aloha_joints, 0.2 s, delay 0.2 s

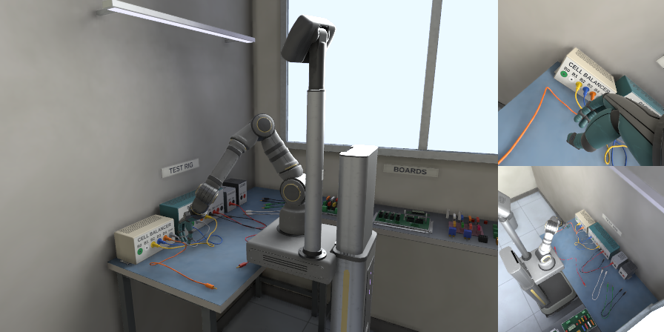R joints -2 26 48 123 -79 45 123, 392 250 104, -3 11 -99, 97 -24 -5, 19, tips 12 23 105, 18 55 105, 4 55 106. Torso joints 577. Base. Camera -374 1068 625, 50 -84 -22, -86 -51 -2
[-0.034, 0.449, 0.839, 2.154, -1.386, 0.777, 2.146, 0.24, 0.012, 0.023, 0.105, 0.018, 0.055, 0.105, 0.004, 0.055, 0.106, 0.577, 0.000, 0.000, 0.000]

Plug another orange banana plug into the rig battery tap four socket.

[0.028, 0.360, 0.876, 2.280, -1.558, 0.488, 1.973, 0.25, 0.012, 0.023, 0.105, 0.018, 0.055, 0.105, 0.004, 0.055, 0.106, 0.577, 0.000, 0.000, 0.000]
